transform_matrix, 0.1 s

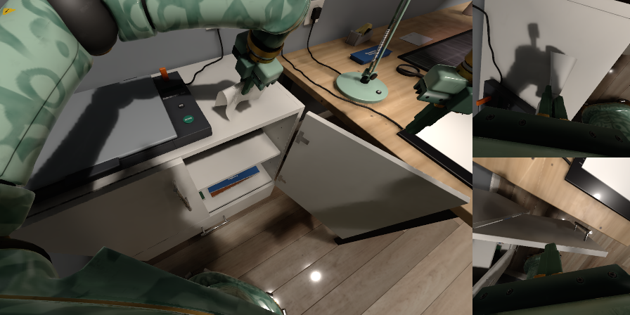R 607 -283 872, -1 0 -100, -8 -100 1, 0. L 628 120 874, 23 32 -92, -52 -76 -39, 2. Camera 235 21 1151, 53 16 -83, 30 -95 0
right matrix: 0.997 -0.080 -0.008 0.607 -0.080 -0.997 -0.004 -0.283 -0.008 0.005 -1.000 0.872; gripper: 0.000
left matrix: 0.823 -0.517 0.235 0.628 -0.568 -0.760 0.316 0.120 0.015 -0.393 -0.919 0.874; gripper: 0.002

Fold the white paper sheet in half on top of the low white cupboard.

left matrix: 0.770 -0.512 0.381 0.628 -0.638 -0.632 0.441 0.118 0.015 -0.582 -0.813 0.868; gripper: 0.004
